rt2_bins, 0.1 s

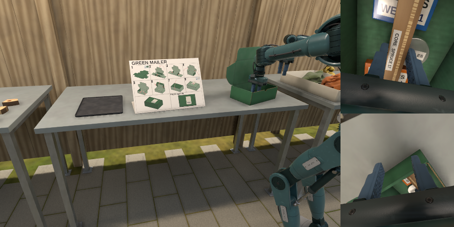R 488 -216 161, 0 0 -100, -90 43 0, 45. L 523 -26 33, 0 0 -100, 100 0 0, 29. Base. Camera -286 1120 475, 78 -47 -42, -51 -86 1

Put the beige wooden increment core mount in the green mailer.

0 128 128 128 128 128 128 151 128 128 128 128 128 128 153 128 128 128
